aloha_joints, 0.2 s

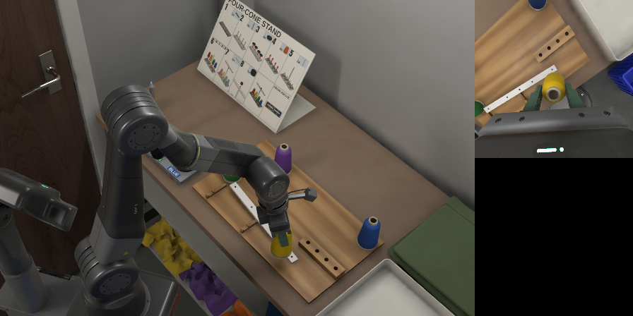R joints 46 22 105 -6 42 24, 295 -359 143, 8 -19 -98, -91 -41 0, 45. Torso joints 418. Base. Camera -595 -490 1469, 63 18 -76, 28 -96 1
[0.800, 0.389, 1.833, -0.111, 0.728, 0.426, 0.41, 0.418, 0.000, 0.000, 0.000]

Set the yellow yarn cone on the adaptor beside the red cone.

[0.658, 0.333, 1.897, -0.149, 0.740, 0.647, 0.35, 0.418, 0.000, 0.000, 0.000]
